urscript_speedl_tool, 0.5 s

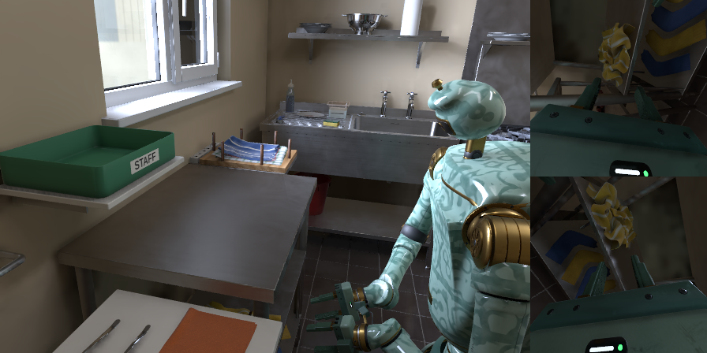R 183 791 983, -95 32 5, -30 -92 25, 44. L 160 783 846, -86 38 35, 35 93 -14, 60. Base. Camera 1413, 1 34 94, 100 -3 0

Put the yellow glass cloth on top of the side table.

speedl(in_tool([-0.019, -0.004, 0.043, -0.05, 0.15, 0.54]), a=5) # right
rq_move(165) # right
speedl(in_tool([0.000, 0.000, 0.000, 0.00, 0.00, 0.00]), a=5) # left
rq_move(116) # left
set_base([0.000, 0.000, 0.000])
